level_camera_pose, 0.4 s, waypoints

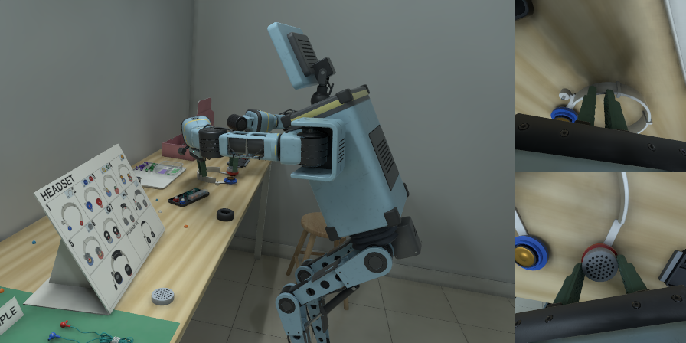R -56 548 1758, -1 100 0, -31 0 95, 50. L -178 547 1635, 20 97 14, -54 0 84, 14. Base. Camera 586, 3 30 95, 99 -10 0
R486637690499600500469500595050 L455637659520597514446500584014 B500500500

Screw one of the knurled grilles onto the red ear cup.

R486638689499600500469500595041 L456638659521597513446500584014
